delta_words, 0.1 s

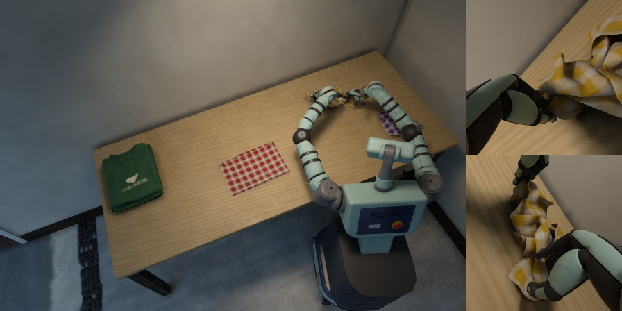R 539 1546 1232, -2 100 1, -63 -2 77, 37, tips 9 13 103, 21 61 109, 0 64 106. L 346 1547 1246, -1 100 2, 38 2 -92, 0, tips 12 -34 105, 19 -41 105, 4 -38 106. Base. Camera 2394, -8 86 50, 100 9 0

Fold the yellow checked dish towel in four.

R down 1 away 3 ccw 8 open 3t501500500i500506498m501501499 L right 0t505466482i495522488m500511493 B500500500
